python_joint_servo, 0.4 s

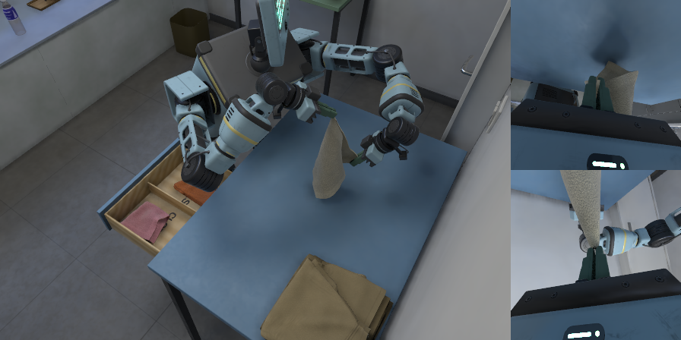R joints 127 25 -46 107 -92 78 -160, 490 6 1180, 36 76 -54, -90 43 0, 3. L joints 142 25 -110 72 142 -91 -107, 535 109 938, -43 -33 -84, 52 -85 6, 3. Torso joints 307. Base. Camera 1080 -635 1962, -53 34 -77, 56 83 -3
right.servo_j([2.220, 0.439, -0.805, 1.860, -1.604, 1.368, -2.801])
right.gripper.move(0.003)
left.servo_j([2.483, 0.433, -1.914, 1.254, 2.475, -1.581, -1.876])
left.gripper.move(0.003)
torso.move(0.307)
base.move(0.000, 0.000, 0.000)

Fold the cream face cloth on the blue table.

right.servo_j([2.234, 0.468, -0.801, 1.859, -1.590, 1.400, -2.795])
right.gripper.move(0.002)
left.servo_j([2.575, 0.586, -1.900, 1.495, 2.397, -1.420, -1.609])
left.gripper.move(0.002)
